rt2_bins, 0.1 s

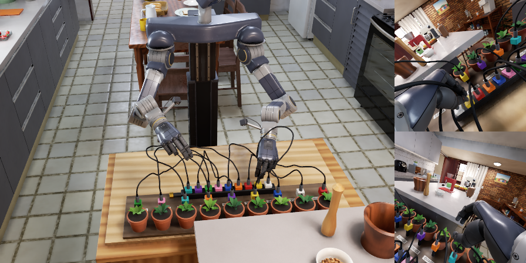R 703 -140 266, 35 49 -80, 87 15 47, 26, tips 15 27 124, 24 67 125, 6 68 125, -10 40 66, -21 39 60. L 664 137 118, 17 -17 -97, -97 14 -20, 0, tips 15 -38 125, 23 -47 125, 6 -55 126, -10 -42 58, -22 -41 53. Base. Camera 1816 -194 1125, -82 7 -56, 9 100 -2

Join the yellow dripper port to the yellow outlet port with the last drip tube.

0 128 128 128 128 128 128 187 128 128 128 128 128 128 128 128 128 128 128 128 128 128 128 128 128 128 136 124 128 255 128 128 128 128 128 128 128 128 128 128 128 128 128 128 128 128 128 128
